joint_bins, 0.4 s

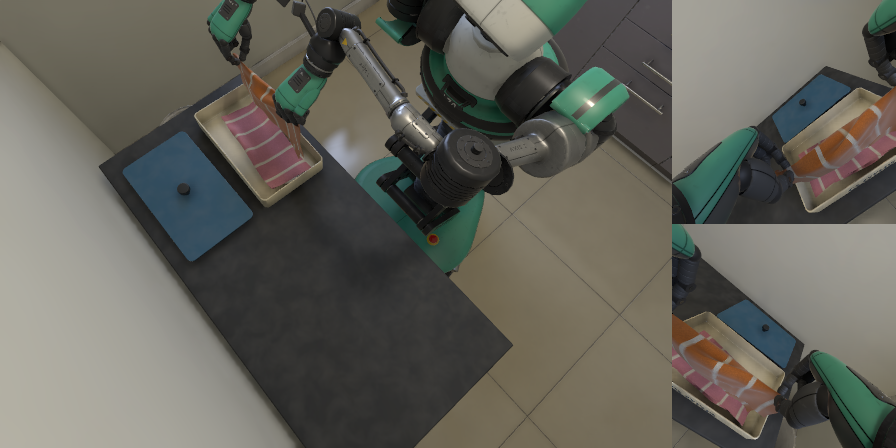R joints 106 106 -77 127 87 -70 20, 419 -395 195, 0 0 -100, 100 6 0, 0, tips 16 40 122, 16 55 124, 6 45 63, -10 43 56, -22 42 51. L joints 117 -7 -87 93 70 -95 96, 414 -191 196, -1 0 -100, -100 5 1, 0, tips 16 -41 122, 17 -56 124, 7 -45 63, -10 -43 56, -22 -42 51. Torso joints 188. Base. Camera 675 260 936, -22 -26 -94, -78 63 1

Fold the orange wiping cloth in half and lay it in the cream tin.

125 131 124 132 125 134 129 0 128 128 128 128 128 128 128 128 128 128 128 128 128 128 128 125 129 125 132 125 129 132 0 128 128 128 128 128 128 128 128 128 128 128 128 128 128 128 128 128 128 128
